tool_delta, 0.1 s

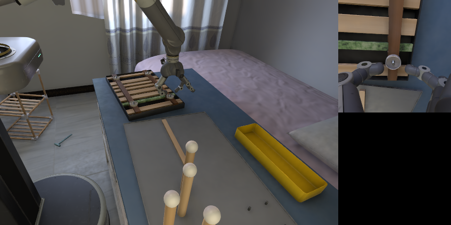R 46 524 924, 4 100 2, 89 -4 46, 42, tips 0 -34 158, 30 125 157, 0 32 160, -30 115 165. Base. Camera 1366, 4 57 82, 100 -7 0

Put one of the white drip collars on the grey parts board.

R500499504499500500501t500500501i500500500m500500500r500505495 B500500500
